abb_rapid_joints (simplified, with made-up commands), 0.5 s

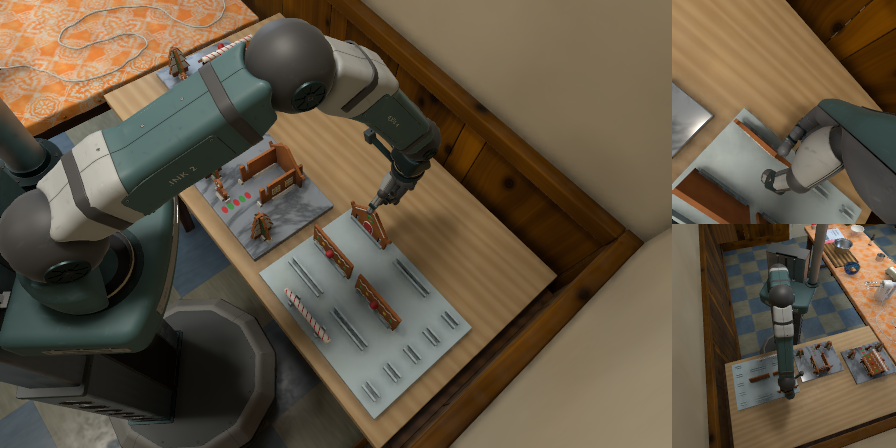R joints -25 58 84 37 -12, 527 225 138, -48 -36 -80, 64 48 -60, 9, tips 15 22 124, 20 49 107, 6 44 68. Torso joints 827. Base. Camera 340 -249 998, 10 45 -89, 100 -5 8
MoveAbsJ [-24.8,58.3,84.3,37.2,-11.7], v10, fine, tool0;
g_MoveTo 9.5;
Set_thumb [15.4,22.1,124.5];
Set_index [19.6,49.4,106.7];
Set_middle [6.4,43.8,68.1];
Set_torso [826.6];
Set_base [0.0,0.0,0.0];

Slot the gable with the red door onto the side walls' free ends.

MoveAbsJ [-24.9,64.4,79.9,35.6,-12.1], v100, fine, tool0;
g_MoveTo 11.8;
Set_thumb [15.4,19.1,124.5];
Set_index [19.4,49.7,106.7];
Set_middle [6.2,43.8,68.7];
